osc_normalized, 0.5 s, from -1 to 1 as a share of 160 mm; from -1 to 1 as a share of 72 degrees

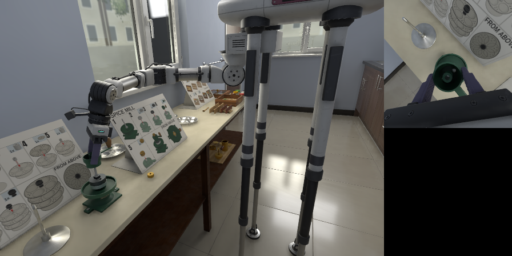R 532 614 182, 16 31 -94, 87 -49 -1, 57. Base. Camera -82 1015 515, 45 -82 -36, -88 -46 -6

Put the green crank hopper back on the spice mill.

[-0.002, 0.003, -0.076, 0.000, 0.000, 0.000, 0.13, 0.000, 0.000, 0.000]
